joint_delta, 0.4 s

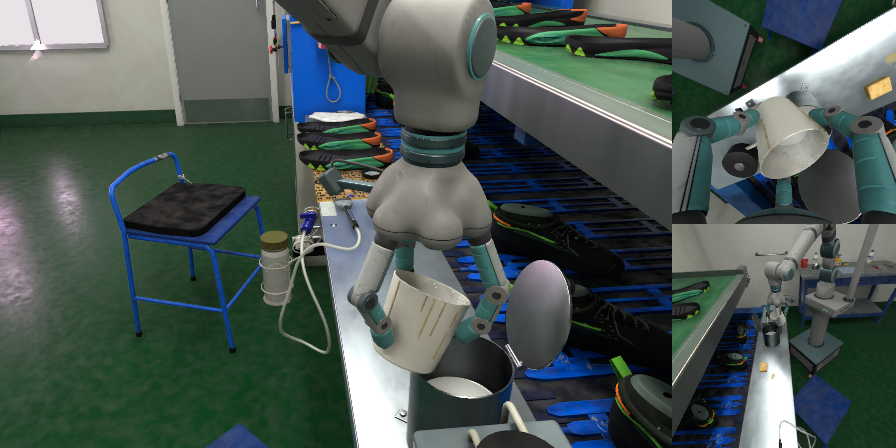R joints -13 18 5 99 0 59 16, 556 52 214, -2 0 -100, 100 -7 -2, 78, tips 0 -48 178, 43 24 178, -42 24 178. Camera 180 -257 559, 58 69 -44, 76 -65 -1

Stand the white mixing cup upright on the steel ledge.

R439472515527427347578485t500516496i480489494m519490494
